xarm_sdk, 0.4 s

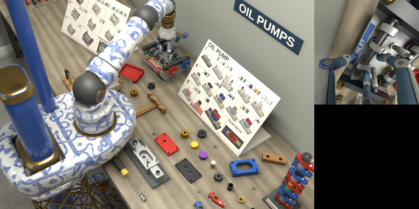R 598 310 81, 5 -1 -100, -100 -3 -5, 57, tips 0 -39 146, 30 18 147, -30 17 146. Base. Camera -211 -837 1236, 36 56 -74, 84 -54 1
arm.set_servo_cartesian([597.9, 310.1, 81.0, -177.4, -0.5, -88.5])
arm.set_gripper_position(339)
arm.move_thumb(0.0, -39.2, 146.3)
arm.move_index(30.3, 18.0, 146.5)
arm.move_middle(-29.9, 17.3, 146.4)
base.move(0.0, 0.0, 0.0)

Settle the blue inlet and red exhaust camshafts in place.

arm.set_servo_cartesian([598.0, 310.1, 84.8, -177.4, -0.5, -88.5])
arm.set_gripper_position(337)
arm.move_thumb(0.0, -36.2, 146.3)
arm.move_index(31.2, 17.6, 146.7)
arm.move_middle(-31.7, 18.3, 146.4)
base.move(-0.1, -0.1, 0.0)
